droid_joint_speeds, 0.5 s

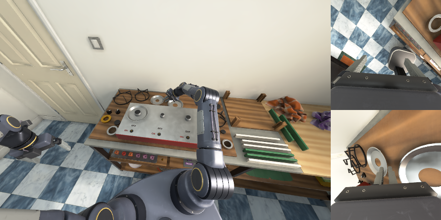R joints 17 66 0 49 28 49 1, 719 -248 869, 41 53 -74, -45 -59 -67, 12. L joints 4 10 -22 101 -16 62 -9, 382 409 1028, 0 0 -100, 17 -99 0, 110. Torso joints 533. Base. Head -18 49. Camera 47 -25 1544, 62 -21 -75, -32 -95 0

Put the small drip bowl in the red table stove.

[-0.02, 0.11, 0.00, -0.10, 0.00, -0.02, 0.02, 0.89, 0.00, 0.00, 0.00, 0.00, 0.00, 0.00, 0.00, 0.00, 0.000, 0.000, 0.000, 0.000, 0.00, 0.00]
